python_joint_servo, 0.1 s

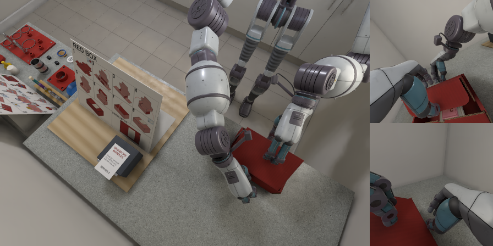R joints 65 7 -58 45 87 -48 -9, 842 142 914, -25 46 -85, 83 55 6, 19, tips 21 39 153, 30 78 155, 6 78 155. L joints 28 22 -27 112 -3 -75 39, 709 147 988, 32 4 -95, -94 -10 -32, 60, tips 22 -17 153, 30 -98 155, 6 -98 154. Torso joints 569. Base. Camera 984 -33 1620, -32 -19 -93, -46 89 -2
right.servo_j([1.139, 0.123, -1.020, 0.784, 1.524, -0.831, -0.162])
right.gripper.move(0.019)
right.move_thumb(0.021, 0.039, 0.153)
right.move_index(0.030, 0.078, 0.155)
right.move_middle(0.006, 0.078, 0.155)
left.servo_j([0.490, 0.386, -0.470, 1.963, -0.054, -1.316, 0.674])
left.gripper.move(0.060)
left.move_thumb(0.022, -0.017, 0.153)
left.move_index(0.030, -0.098, 0.155)
left.move_middle(0.006, -0.098, 0.154)
torso.move(0.569)
base.move(0.000, 0.000, 0.000)

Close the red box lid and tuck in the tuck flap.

right.servo_j([1.138, 0.125, -1.022, 0.791, 1.520, -0.827, -0.155])
right.gripper.move(0.022)
right.move_thumb(0.022, 0.035, 0.154)
right.move_middle(0.006, 0.079, 0.155)
left.servo_j([0.491, 0.383, -0.468, 1.943, -0.034, -1.324, 0.667])
left.gripper.move(0.058)
left.move_thumb(0.022, -0.020, 0.152)
